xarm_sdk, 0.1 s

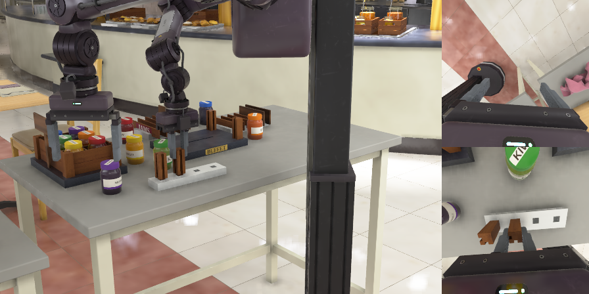R 303 -78 87, 0 1 -100, -78 -63 -1, 25. L 401 423 244, 0 0 -100, 100 -2 0, 110. Base. Camera 45 1484 586, 8 -95 -29, -100 -8 -2
right.set_servo_cartesian([303.2, -78.2, 87.0, -179.5, 0.2, -50.9])
right.set_gripper_position(194)
left.set_servo_cartesian([400.7, 423.1, 243.5, -179.9, 0.1, 88.9])
left.set_gripper_position(850)
base.move(0.0, 0.0, 0.0)

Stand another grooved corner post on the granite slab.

right.set_servo_cartesian([303.8, -77.9, 111.3, -179.4, 0.3, -50.9])
right.set_gripper_position(116)
left.set_servo_cartesian([400.6, 423.2, 243.7, -179.9, 0.1, 88.9])
